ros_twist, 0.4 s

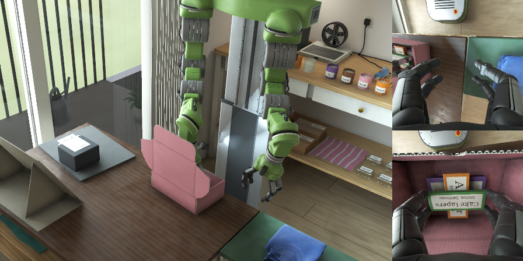R 458 89 931, 0 0 -100, 8 100 0, 103, tips 18 -62 148, 18 58 147, -18 58 147, -18 -61 147. L 419 362 1012, 0 -26 -97, -1 97 -26, 60, tips 18 38 146, 18 -38 147, -18 -37 147, -18 37 146. Base. Camera 1545 926 1968, -69 -51 -51, -62 78 5

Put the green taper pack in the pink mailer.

right_twist: {linear: {x: 0.000, y: 0.002, z: -0.002}, angular: {x: 0.00, y: 0.00, z: 0.00}}
right_gripper: {position: 0.106}
right_thumb: {thumb_x: 0.000, thumb_y: -0.034, thumb_z: -0.003}
right_index: {index_x: 0.000, index_y: 0.060, index_z: -0.003}
right_middle: {middle_x: 0.000, middle_y: 0.054, middle_z: -0.003}
right_ring: {ring_x: 0.000, ring_y: -0.074, ring_z: -0.002}
left_twist: {linear: {x: 0.000, y: 0.000, z: 0.000}, angular: {x: 0.00, y: 0.00, z: 0.00}}
left_gripper: {position: 0.060}
left_thumb: {thumb_x: 0.000, thumb_y: 0.000, thumb_z: 0.000}
left_index: {index_x: 0.000, index_y: 0.000, index_z: 0.000}
left_middle: {middle_x: 0.000, middle_y: 0.000, middle_z: 0.000}
left_ring: {ring_x: 0.000, ring_y: 0.000, ring_z: 0.000}
cmd_vel: {linear: {x: 0.000, y: 0.000}, angular: {z: 0.000}}
